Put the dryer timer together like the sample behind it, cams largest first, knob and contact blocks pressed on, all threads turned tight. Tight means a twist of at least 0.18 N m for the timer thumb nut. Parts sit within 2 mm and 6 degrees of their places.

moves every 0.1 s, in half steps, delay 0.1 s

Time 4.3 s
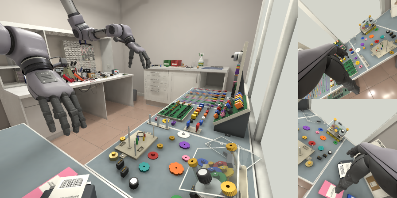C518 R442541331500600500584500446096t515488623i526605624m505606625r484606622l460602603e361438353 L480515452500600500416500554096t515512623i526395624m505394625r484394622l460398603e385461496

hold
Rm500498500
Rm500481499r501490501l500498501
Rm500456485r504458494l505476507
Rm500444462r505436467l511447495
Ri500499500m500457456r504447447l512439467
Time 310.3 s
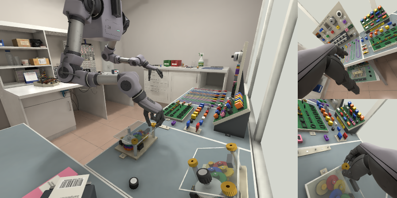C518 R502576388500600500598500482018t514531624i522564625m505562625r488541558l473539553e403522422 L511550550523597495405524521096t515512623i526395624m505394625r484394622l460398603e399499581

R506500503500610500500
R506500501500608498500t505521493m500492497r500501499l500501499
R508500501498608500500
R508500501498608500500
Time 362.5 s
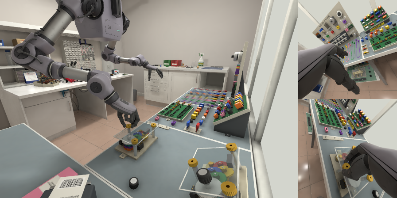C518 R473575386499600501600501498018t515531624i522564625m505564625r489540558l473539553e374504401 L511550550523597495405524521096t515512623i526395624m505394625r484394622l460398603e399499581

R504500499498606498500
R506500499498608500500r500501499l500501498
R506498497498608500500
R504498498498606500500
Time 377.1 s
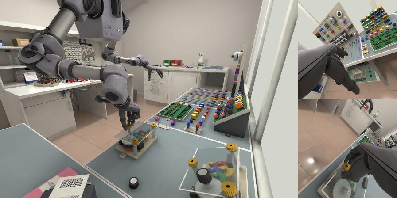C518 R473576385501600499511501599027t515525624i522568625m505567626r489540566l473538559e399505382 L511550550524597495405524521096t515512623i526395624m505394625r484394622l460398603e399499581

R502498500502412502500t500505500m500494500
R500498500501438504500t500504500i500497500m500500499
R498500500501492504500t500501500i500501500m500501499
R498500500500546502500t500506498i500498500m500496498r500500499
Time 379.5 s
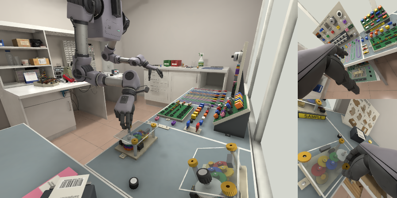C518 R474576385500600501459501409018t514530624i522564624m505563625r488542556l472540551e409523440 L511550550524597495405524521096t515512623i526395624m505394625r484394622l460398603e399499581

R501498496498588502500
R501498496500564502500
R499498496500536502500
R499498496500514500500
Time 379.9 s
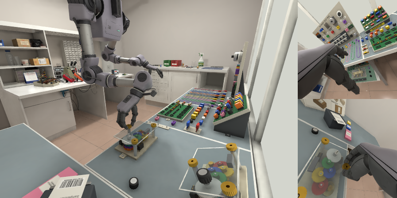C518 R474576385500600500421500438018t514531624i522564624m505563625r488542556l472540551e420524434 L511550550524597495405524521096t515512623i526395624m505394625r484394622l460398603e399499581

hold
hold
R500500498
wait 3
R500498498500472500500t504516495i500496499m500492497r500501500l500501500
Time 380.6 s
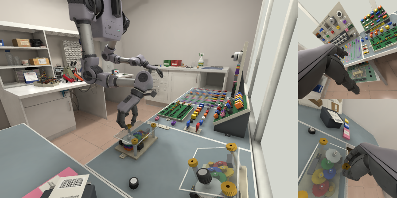C518 R474576385500600500421500439018t514531624i522564624m505563625r488542556l472540551e420524434 L511550550523597495405524521096t515512623i526395624m505394625r484394622l460398603e399499581

R502498498500440500500t501507499i500498500m500497499
R502498498500414500500t499500500i500501500m500501500r500499500l500499500
R502498498498400500500t499499500r500499500l500499500
R502500500498396498500i500501500m500501500
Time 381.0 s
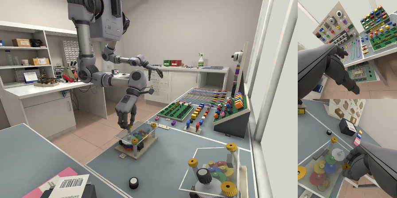C518 R474576385499600501458500409021t514529624i522564625m505564625r488542556l472540551e412523438 L511550550523597495405524521096t515512623i526395624m505394625r484394622l460398603e399499581

R498502502500394500500t500500499i500502500m500501500
R496500501502392500500t499499499i500503500m500502500
R498500500502392498500i500502500m500502500
R498500500500394498500t499499500i500499500
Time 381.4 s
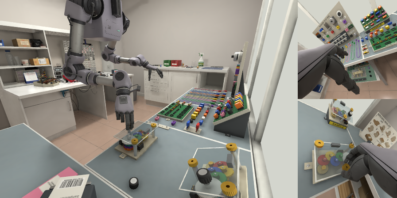C518 R474576385498600500535501406025t515527624i522567624m505566625r488542556l472539551e392519439 L511550550523597495405524521096t515512623i526395624m505394625r484394622l460398603e399499581

R498500500502392498500i500499500
R498498500502394498500
R498498500502392498500
R498500500502392500500t500499500i500501500m500501500r500499503l500499502
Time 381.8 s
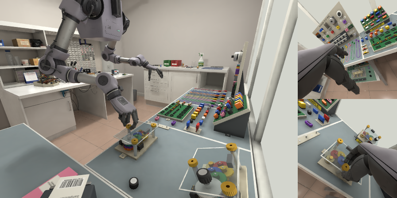C518 R474576385499600499595500469026t514526624i522566625m505567625r488542556l472539551e374509414 L511550550523597495405524521096t515512623i526395624m505394625r484394622l460398603e399499581

R498500500504396499500t501499500r500499505l500499504
R498500500504394501500i500502500m500501500r500499505l500499506
R498500498502394502500m500501500r500499506l500499505
R500498498504394501500i500502501r500500505l500499504
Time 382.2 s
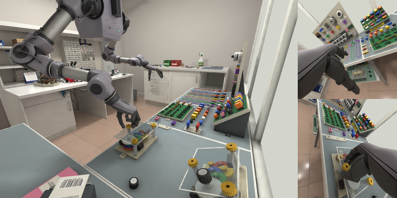C518 R473576385499600498589501546028t515525624i522568625m505568625r489540562l473538556e378498386 L511550550523597495405524521096t515512623i526395624m505394625r484394622l460398603e399499581

R500498500504394501500r500500504l500500503
R500496500504392501500l500500502
R500498500504392501500t500501500i500499500m500499500r500500501
R502498500504392501500t500504500i500495500m500495500
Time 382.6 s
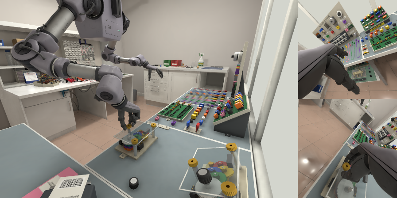C518 R473576385501600499530501595029t515525624i522569626m505569625r489540566l473538559e394502380 L511550550523597495405524521096t515512623i526395624m505394625r484394622l460398603e399499581

R502498500502396504500i499494500
R500498500501412504500m500495500
R500498500501442504500t500503501i500499500m500501500
R498498498501494504500t500499500i500497499m500499500
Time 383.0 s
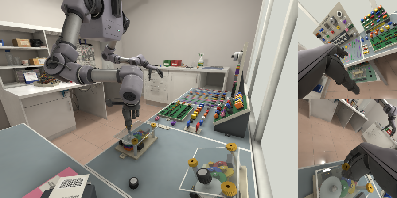C518 R473576385501600500468500595022t515528624i522565626m505565626r489540566l473538559e411513389 L511550550524597495405524521096t515512623i526395624m505394625r484394622l460398603e399499581

R498500498500546502500t501507498i499494498m500496498r500500499l500500499
R496500501500580500500t501514495i499490497m500492497r500500497l500500497
R498500502500598500500t502517495i499489497m500490496
R500498502500606500500t502517495r500500497
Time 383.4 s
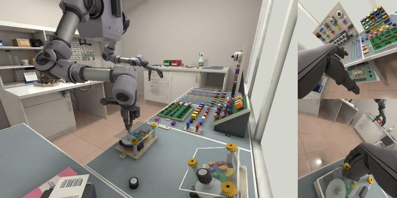C518 R473576385500600499509501600019t514530623i522563625m505564625r489540564l473538557e403508384 L511550550523597495405524521096t515512623i526395624m505394625r484394622l460398603e399499581

R502498502500606500500i499490497r500500497l500500498
R502498500500610498500l500500498
R502498500500608498500r500500497l500500498
R502500500499608496500r500501497l500501498
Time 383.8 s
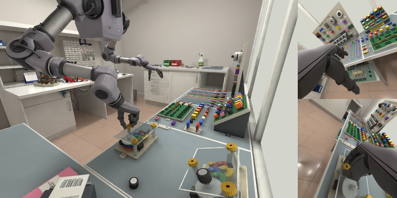C518 R473576385498600500583502556018t515531624i522563625m505564625r489540560l473538555e381497382 L511550550523597495405524521096t515512623i526395624m505394625r484394622l460398603e399499581

R502500500499608496500
R502498500498606498500r500501497l500501498
R504498499498608500500
R504498499498606498500
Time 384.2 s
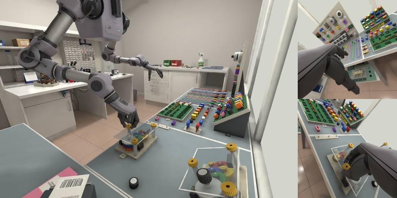C518 R473576386499600501598501479018t515531624i522563625m505564625r488541557l473539552e374507408 L511550550523597495405524521096t515512623i526395624m505394625r484394622l460398603e399499581

R504500498496606499500r500501499l500501499
R504500498496608501500
R503498496498606500500t502515495i499491497m500493497r500501499l500501499
R503498496498606500500t502517494m500492497l500501499
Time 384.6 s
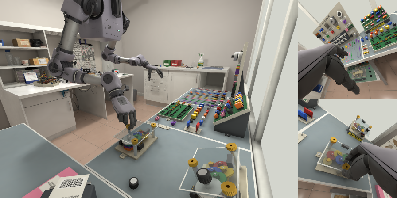C518 R474576386500600501554501416018t515530624i522563625m505563625r488542556l472540551e384516433 L511550550524597495405524521096t515512623i526395624m505394625r484394622l460398603e399499581

R501498496498608502500
R501498496498606502500
R501498496498606502500
R501498496498606502500
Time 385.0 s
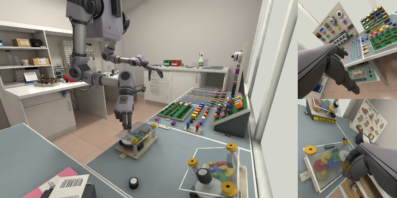C518 R474576385501600500487500401018t514530624i522563625m505563625r488543555l472540551e399521441 L511550550524597495405524521096t515512623i526395624m505394625r484394622l460398603e399499581

R499498496500602502500
R499498496500586502500
R499498496500564502500
R499498496500538502500
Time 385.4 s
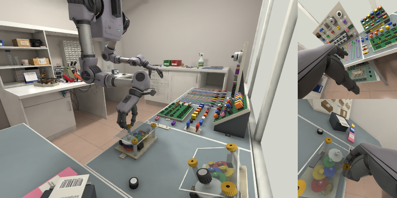C518 R474576385501600499424500435018t514530624i522563625m505564625r488543555l472540551e419524435 L511550550524597495405524521096t515512623i526395624m505394625r484394622l460398603e399499581

Rt503514496i499492498m500493497
Rt504516495m500492497
R500498498t504511497i500494498m500494498
R500498498500494500500t502509498i500495499m500496499
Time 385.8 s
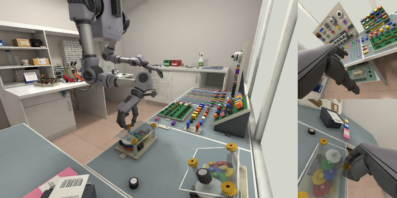C518 R474576385500600500420500439018t515530624i522563625m505563625r488543555l472540551e420524434 L511550550523597495405524521096t515512623i526395624m505394625r484394622l460398603e399499581

R500498498500470500500t500503499i500498499m500499499
R502498498502442500500t499500500i500501500m500501500
R502500500502418500500t499500500
R500500500500400500500t499500500i500501500m500501500
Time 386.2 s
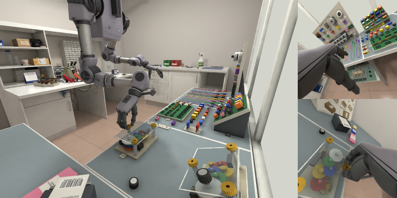C518 R474576385500600501450500413021t515528624i522563625m505565625r488543555l472540551e412523438 L511550550523597495405524521096t515512623i526395624m505394625r484394622l460398603e399499581

R498500502500396500500t500500499m500501500
R496500502500394500500t499498499i500503500m500503500
R498500500500394498500t500497499i500503500m500503500
R498500500500394498500
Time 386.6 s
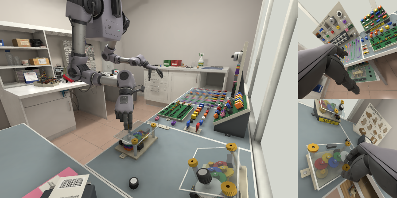C518 R474576385499600500526500403026t514526623i522566625m505567625r488543555l472540551e392519439 L511550550523597495405524521096t515512623i526395624m505394625r484394622l460398603e399499581

R496500502502394498500t500499500
R496500502502394498500i500501500r500500501
R498500500502392498500t500501501i500502500r500499504l500499503
R498500500502394500500r500499505l501498505
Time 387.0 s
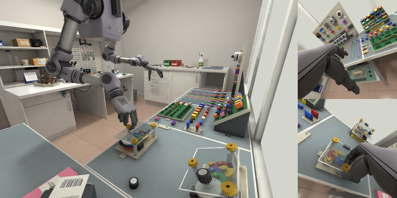C518 R474576385499600499587500451029t514525624i522568625m505568625r488542557l472540551e377511421 L511550550523597495405524521096t515512623i526395624m505394625r484394622l460398603e399499581

R498500500504394499500t501500501r500499505l501498506
R498500500504392499500r500499505l500498505
R498500498502394500500r500499505l500499504
R498500498502394502500r500499504
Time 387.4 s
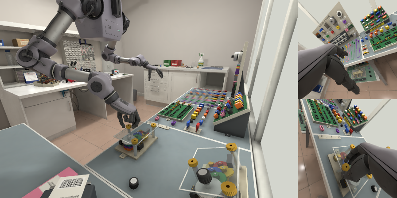C518 R473576385500600498596501527029t515525624i522569625m505568625r489541563l473537558e376500392 L511550550523597495405524521096t515512623i526395624m505394625r484394622l460398603e399499581

R498498498504394501500r500499503
R500498498504394501500
R500498500504394501500
R500498502504392501500t500502500i500498500m500498500
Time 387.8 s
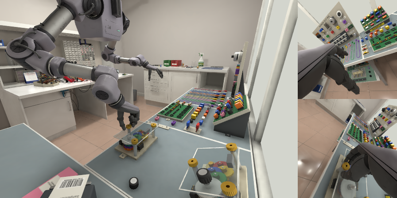C518 R473576385500600498548501588029t515524625i522569625m505568625r489540566l473537559e390500379 L511550550523597495405524521096t515512623i526395624m505394625r484394622l460398603e399499581

R500498500502394502500t500506500i500495500m500495500
R500498498502398504500
R500498500502414504500t500505500i500495500m500499500
R500498500501440504500t500505500i500500499m500501500
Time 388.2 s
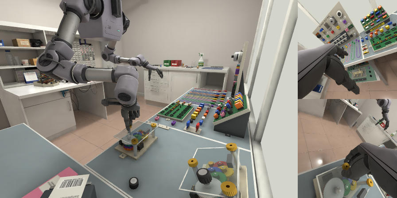C518 R473576385501600500484500599022t515529625i522566626m505565626r489540566l473537559e404509385 L511550550524597495405524521096t515512623i526395624m505394625r484394622l460398603e399499581

R498498498499494504500t500506498i500496499m500496499r500500499
R498500500501546504500t501513496i499492498m500492497r500500497l500500498
R496500501500580502500t501513495
R498500502500598500500t502515495i499492498m500492497r500500497l500500497
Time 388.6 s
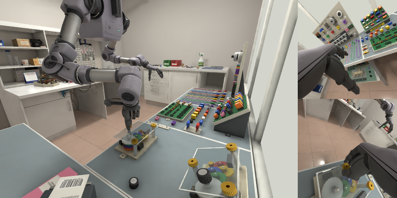C518 R473576385499600499500501600018t515531624i522564625m505564625r489540564l473537558e403508384 L511550550523597495405524521096t515512623i526395624m505394625r484394622l460398603e399499581

R498500502500604500500t502516495i499491497m500492497r500500497
R500498502500608498500t503518494i499490497m500491497l500500498
R500500502500610498500r500500497l500500498
R500500502500608498500r500500497l500500498
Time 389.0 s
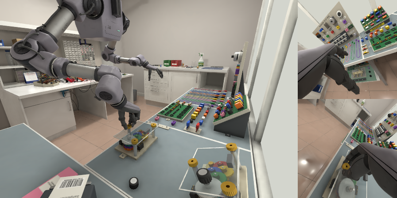C518 R473576385499600499563501578018t515531624i522564625m505564625r489540561l473537556e389499379 L511550550523597495405524521096t515512623i526395624m505394625r484394622l460398603e399499581

R502498502500608498500l500501498
R502498502500608498500r500501498l500501498
R502500502500608498500
R504500499498608498500
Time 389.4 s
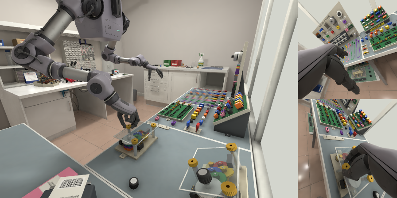C518 R473576386499600501600501500018t515531624i522564625m505563625r488541558l473538553e374504400 L511550550523597495405524521096t515512623i526395624m505394625r484394622l460398603e399499581

R504498499498608498500r500501498l500501498
R504498499498608500500
R504500498498608500500
R504500498498608500500t502519494i499491497r500502499l500501499
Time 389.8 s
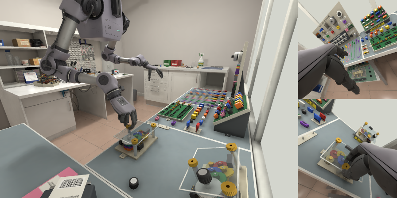C518 R473576386499600501576501436018t515531624i522564625m505563625r488542556l472539551e377512422 L511550550523597495405524521096t515512623i526395624m505394625r484394622l460398603e399499581

R504498498498608500500
R504498498498610502500
R503498496498608502500
R503498496498610502500
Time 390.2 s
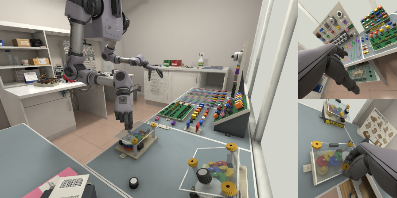C518 R474576385500600501508501400018t515530624i522563625m505563625r488543555l472540550e393519439 L511550550524597495405524521096t515512623i526395624m505394625r484394622l460398603e399499581

R501498496498608502500
R501498496498602502500
R501498496498588502500
R501498496498566502500
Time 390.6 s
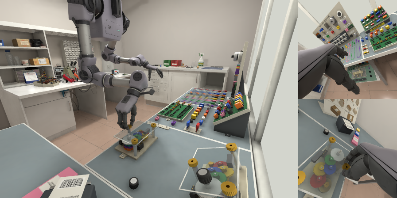C518 R474576385500600500432500427018t514530624i522563625m505563625r488543555l472540550e416524436 L511550550524597495405524521096t515512623i526395624m505394625r484394622l460398603e399499581

R499498496500538502500
hold
hold
R502498498500472500500t504515495i500495498m500494497
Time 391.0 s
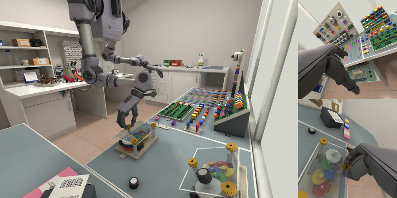C518 R474576385500600500421500439018t514530624i522563625m505563625r488543555l472540550e420524434 L511550550523597495405524521096t515512623i526395624m505394625r484394622l460398603e399499581

R502498498500440500500t501505499i500498500m500498500
R502498498500416500500t499500500i500501500m500501500
R502498498500400500500t499499500
R500498500500394498500i500501500m500501500
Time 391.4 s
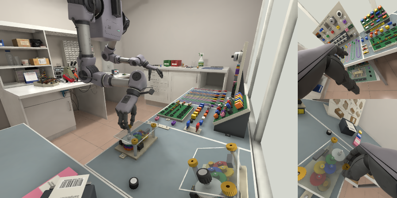C518 R474576385499600501458500409021t514528625i522563625m505565626r488543555l472540550e412523438 L511550550523597495405524521096t515512623i526395624m505394625r484394622l460398603e399499581

R496500502500394498500t500500499i500502500m500501500
R496500502500392498500t499498500i500503500m500503500
R498500500500394498500t499497500i500503500m500504500
R498500500500394498500t499497500m500503500
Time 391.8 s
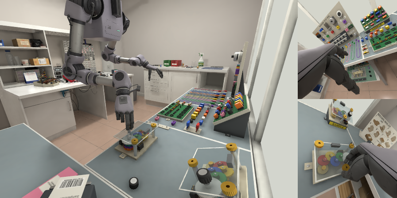C518 R474576385499600500536500407025t514526624i522566625m505566626r488543555l472540550e392519439 L511550550523597495405524521096t515512623i526395624m505394625r484394622l460398603e399499581

R496500501502396500500t500499500
R496500502502394500500i500501500r500498503l500499503
R498500500502394500500t501501500r500497506l501498505
R498500500502394500500i500501500r500498507l501497506
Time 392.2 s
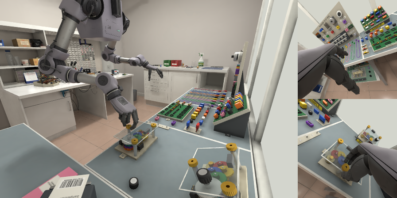C518 R474576386499600499595501468029t514524624i522568625m505569626r488541558l473539553e375509414 L511550550523597495405524521096t515512623i526395624m505394625r484394622l460398603e399499581

R498500500504392499500r500498506l500499505
R498500498504394499500i500501500r500499505l500500504
R498500498504396501500
R498500498502392502500l500500502
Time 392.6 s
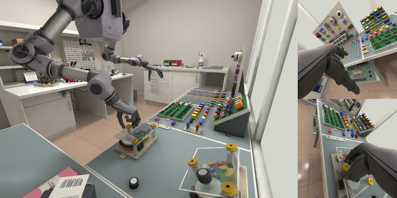C518 R473576385500600499589501546029t514525624i522569625m505569626r489540565l473538558e379498386 L511550550523597495405524521096t515512623i526395624m505394625r484394622l460398603e399499581

R500498498504394501500
R500498500504392501500
R500498500504392501500t501502500i500499500m500498500r500500501
R500498500502394504500t501505500i500496500m500494500
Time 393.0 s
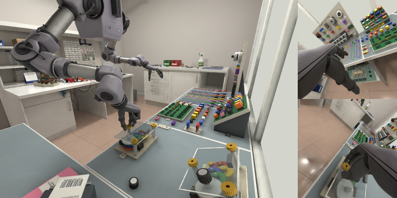C518 R473576385501600499530501595028t515525624i522569625m505568626r489540566l473538560e395502380 L511550550524597495405524521096t515512623i526395624m505394625r484394622l460398603e399499581

R500498500502396504500
R500498500502414504500t500505500i500496500m500497499
R498498500501438504500t500504500i500501500m500501499
R498500498501490504500t500503499i500498500m500497499
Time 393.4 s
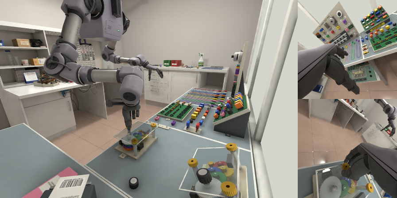C518 R473576385501600500468500595021t515529625i522566625m505565625r489540566l473538560e411513389 L511550550524597495405524521096t515512623i526395624m505394625r484394622l460398603e399499581

R498500500500538502500t501511497i500495499m500492498r500500498l500500498
R498500500498572500500t501513495i499493498m500491497r500500497
R498500502500590500500t502514496i499493498m500490497l500500497
R498500500500600500500t502516495i499493498m500490496r500500497
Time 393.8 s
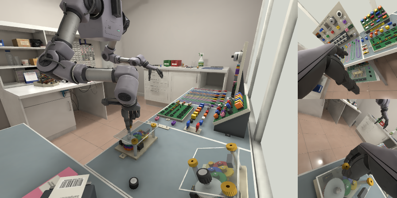C518 R473576385500600499512501599018t515531624i522564625m505564625r489540564l473538557e400506382 L511550550523597495405524521096t515512623i526395624m505394625r484394622l460398603e399499581

R498498500500600500500t502518494i499492498m500490496r500500497l500500498
R498500502502598500500l500500498
R500500502502598498500r500500497l500500498
R500500502500584498500l500500498
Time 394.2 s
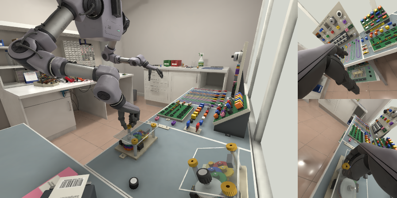C518 R473576385499600500575501566018t515531624i522565625m505564625r489540561l473538555e384497380 L511550550523597495405524521096t515512623i526395624m505394625r484394622l460398603e399499581

R502498502500560498500t502513496i500494498m500492497
R502498500500516498500t501504499i500498499m500497499r500500501l500500501
R502500500500474498500t501500500i500501500m500501500
R502500498500444500500t500500499
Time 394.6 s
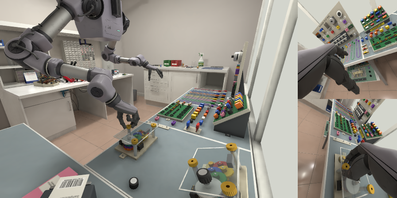C518 R473576385500600500584500554020t515530624i522565625m505564625r489540560l473538555e380497383 L511550550523597495405524521096t515512623i526395624m505394625r484394622l460398603e399499581

R500500498500430500500t499500500i500501500m500501500r500500501
R500500500502424500500t499500500i500501500m500501500
R500500500502424502500t499498500i500503500m500503500
R500498500500434502500m500504500
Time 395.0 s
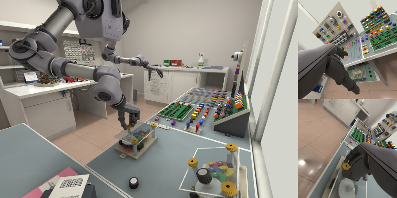C518 R473576385500600500544500590023t515529624i522567625m505566625r489540561l473538555e392500379 L511550550523597495405524521096t515512623i526395624m505394625r484394622l460398603e399499581

R502498500500452502500m500502500
R500500500500474502500t500498500i500499500m500502500r500500502l500500501
Ri500499500r500500503l500500503
Rr500500504l500500503
